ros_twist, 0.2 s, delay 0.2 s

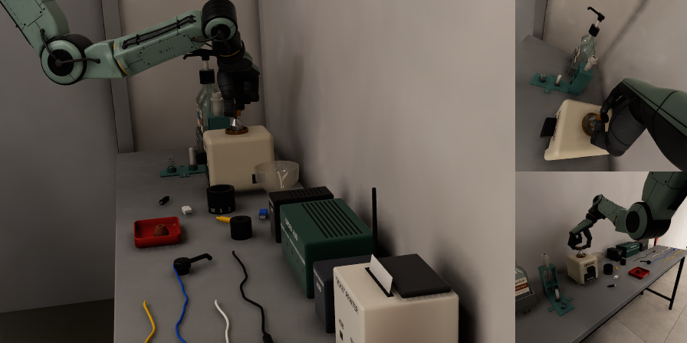R 566 -238 171, 0 0 -100, 72 70 0, 7, tips 23 37 129, 24 73 131, 8 54 76, -14 51 67. Camera -233 -1767 528, 47 84 -27, 86 -50 -6

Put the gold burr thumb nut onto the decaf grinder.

twist: {linear: {x: -0.001, y: 0.000, z: -0.016}, angular: {x: 0.00, y: 0.00, z: 0.00}}
gripper: {position: 0.000}
thumb: {thumb_x: 0.000, thumb_y: 0.000, thumb_z: 0.000}
index: {index_x: 0.004, index_y: -0.004, index_z: -0.007}
middle: {middle_x: 0.000, middle_y: 0.000, middle_z: 0.000}
ring: {ring_x: 0.000, ring_y: 0.000, ring_z: 0.000}
